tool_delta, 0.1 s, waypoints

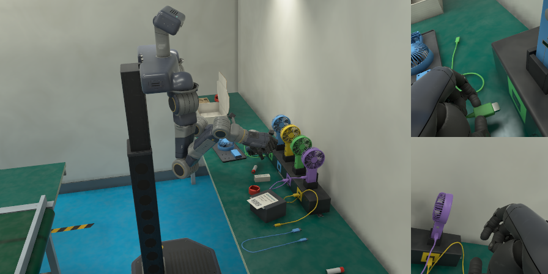R 227 746 1410, 40 88 24, 91 -37 -17, 16, tips 18 25 106, 17 68 107, 7 43 74, -10 40 66, -22 39 60. L 266 1016 1858, 36 93 11, 24 2 -97, 5, tips 17 -32 107, 18 -60 108, 6 -45 62, -10 -44 56, -22 -42 50. Base. Camera 1051, -2 43 90, 100 4 0

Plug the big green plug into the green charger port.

R500500500501500500501t500499500i500500500m500500500r500500499l500500499 L514501507500500500495t501495498i502508496m500501501r500500500l500500500 B500500500
